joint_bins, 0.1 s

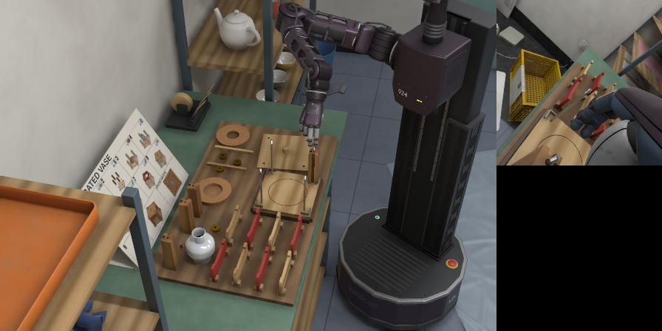R joints 116 58 -115 131 70 -53 51, 438 -123 221, 0 0 -100, 86 50 0, 45, tips 12 10 104, 20 67 106, 5 68 105, -9 34 55, -18 33 50. Torso joints 680. Base. Camera 1597 851 1468, -50 -55 -67, -72 69 -4

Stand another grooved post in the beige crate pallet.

130 128 129 127 131 127 126 142 128 128 128 128 128 128 128 128 128 128 128 128 128 128 128 128 128 128 128
